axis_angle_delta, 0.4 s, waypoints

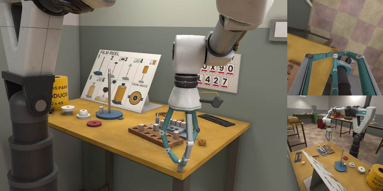R 237 -371 833, 0 -1 -100, -99 12 0, 14, tips 0 -13 200, 13 9 200, -10 5 199. Base. Camera -329 -737 1162, 73 65 -23, 67 -74 3

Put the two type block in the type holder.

position: 0.7 0.7 5.5; rotation: 0.01 -0.01 1.00 5.9; gripper: 0.0; thumb: 0.0 0.3 -0.1; index: -0.4 -0.4 -0.1; middle: 0.2 -0.1 -0.1
base: 0.0 0.0 0.0
